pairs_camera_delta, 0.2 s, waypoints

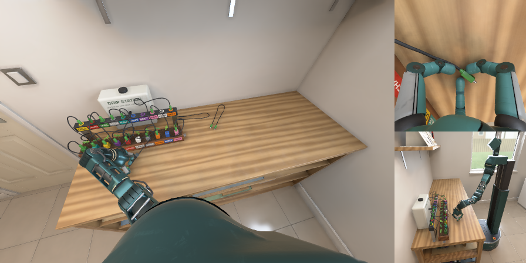R -397 205 751, 0 64 77, -41 70 -58, 24, tips 0 -20 136, 18 10 137, -18 10 136. Base. Camera 709, 0 -64 -77

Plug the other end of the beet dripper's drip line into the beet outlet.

position x=+0 y=+2 z=+2 rotation rx=-0.2 ry=+0.0 rz=-0.1 grip=+1 thumb thumb_x=+0 thumb_y=-1 thumb_z=+1 index index_x=+0 index_y=+0 index_z=+0 middle middle_x=+0 middle_y=+0 middle_z=+0 | base forward=+0 left=+0 turn_left=-0.1
